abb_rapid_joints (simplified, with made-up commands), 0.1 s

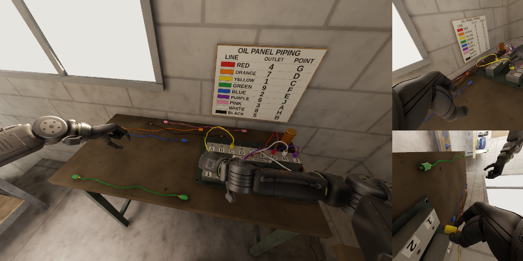R joints 58 45 -83 130 13 -60 8, 472 -51 96, 68 -16 -72, 27 96 4, 4, tips 13 27 105, 13 51 105, 5 37 54, -9 36 48, -18 35 43. L joints 98 79 -107 105 130 -35 -22, 504 273 177, -1 -47 -88, -86 46 -23, 17, tips 13 -19 105, 13 -60 105, 5 -36 62, -8 -34 55, -18 -33 50. Torso joints 745. Base. Head 0 42. Camera 137 1 571, 74 0 -67, 0 -100 0
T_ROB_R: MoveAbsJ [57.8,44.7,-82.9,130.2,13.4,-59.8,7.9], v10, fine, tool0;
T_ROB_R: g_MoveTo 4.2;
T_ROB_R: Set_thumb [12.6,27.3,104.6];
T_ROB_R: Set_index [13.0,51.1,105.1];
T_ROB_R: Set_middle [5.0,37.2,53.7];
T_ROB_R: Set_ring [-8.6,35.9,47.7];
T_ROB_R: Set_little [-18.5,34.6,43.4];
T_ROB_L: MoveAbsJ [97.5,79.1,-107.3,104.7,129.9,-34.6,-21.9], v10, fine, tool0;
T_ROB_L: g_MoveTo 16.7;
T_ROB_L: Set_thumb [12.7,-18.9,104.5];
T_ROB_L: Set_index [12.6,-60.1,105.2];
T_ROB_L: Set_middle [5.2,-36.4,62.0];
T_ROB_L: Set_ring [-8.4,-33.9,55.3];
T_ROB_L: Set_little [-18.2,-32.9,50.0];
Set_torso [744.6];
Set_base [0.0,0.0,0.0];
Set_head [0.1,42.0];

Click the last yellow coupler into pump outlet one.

T_ROB_R: MoveAbsJ [55.4,44.3,-84.0,129.8,7.6,-59.9,8.2], v100, fine, tool0;
T_ROB_R: g_MoveTo 0.0;
T_ROB_R: Set_thumb [13.6,36.5,102.2];
T_ROB_R: Set_index [14.1,42.7,102.3];
T_ROB_R: Set_middle [5.0,37.2,53.6];
T_ROB_R: Set_ring [-8.7,36.0,47.6];
T_ROB_R: Set_little [-17.9,34.8,44.1];
T_ROB_L: Set_thumb [12.2,-18.8,104.8];
T_ROB_L: Set_index [12.4,-59.9,105.2];
T_ROB_L: Set_middle [5.1,-37.0,61.3];
T_ROB_L: Set_ring [-8.5,-34.2,54.6];
T_ROB_L: Set_little [-18.0,-33.0,50.1];
Set_base [0.0,0.1,0.0];
